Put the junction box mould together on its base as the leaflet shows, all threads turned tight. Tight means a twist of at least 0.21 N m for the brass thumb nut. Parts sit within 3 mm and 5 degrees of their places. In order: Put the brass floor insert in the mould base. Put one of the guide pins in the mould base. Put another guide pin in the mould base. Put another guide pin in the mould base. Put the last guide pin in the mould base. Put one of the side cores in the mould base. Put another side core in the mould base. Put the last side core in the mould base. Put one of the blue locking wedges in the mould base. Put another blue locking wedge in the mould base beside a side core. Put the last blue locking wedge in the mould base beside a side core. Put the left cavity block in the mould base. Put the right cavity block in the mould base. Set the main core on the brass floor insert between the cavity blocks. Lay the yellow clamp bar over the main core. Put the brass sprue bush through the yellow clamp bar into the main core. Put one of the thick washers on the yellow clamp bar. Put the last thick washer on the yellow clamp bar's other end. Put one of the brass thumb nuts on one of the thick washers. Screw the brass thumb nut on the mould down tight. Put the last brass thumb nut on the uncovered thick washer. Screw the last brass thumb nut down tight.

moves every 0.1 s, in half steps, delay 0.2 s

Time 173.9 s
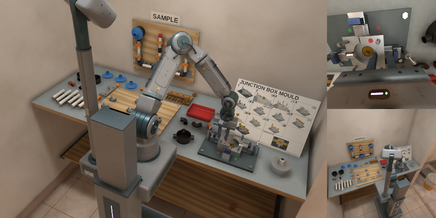C536 R587740525500600500409500542026e525623544

R492420507500496500500
R470422523500484500500
R440440541499468502500
R412468561499454502500
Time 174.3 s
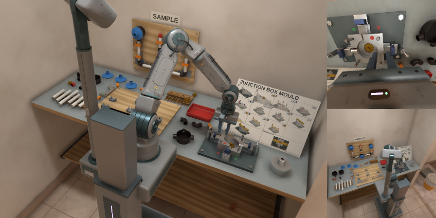C536 R586728526500600500408500540026e515616540

R402492568499448502500
R395506572501444503500
R394510574500444504500
R394508574501442503500
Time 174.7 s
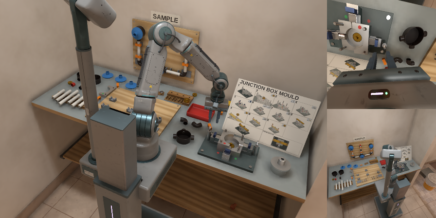C536 R569722538500600500400500510026e499608534

R394508574499444502503
R394508574499444502500
R394508574499444502500
R394508574499444502500
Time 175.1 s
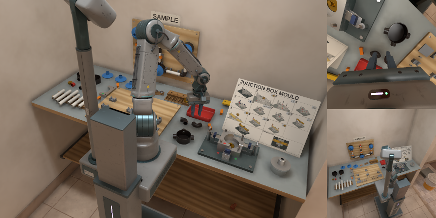C536 R551724551499600499403499475029e491605530

R395508572501444503500
R395508572498444504500
R394508574498444504500
R394508574499444502500
